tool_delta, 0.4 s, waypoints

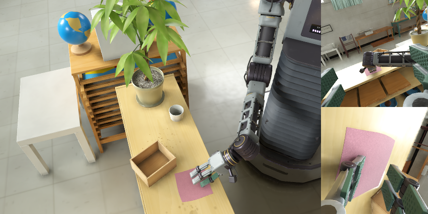R 74 1101 579, -74 65 -17, -63 -76 -15, 43. L 538 828 680, -99 12 -2, -2 0 100, 112. Camera 1136, -5 75 66, 100 7 0

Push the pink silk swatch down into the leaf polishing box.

R499464462496501498501 L500500500500500500500
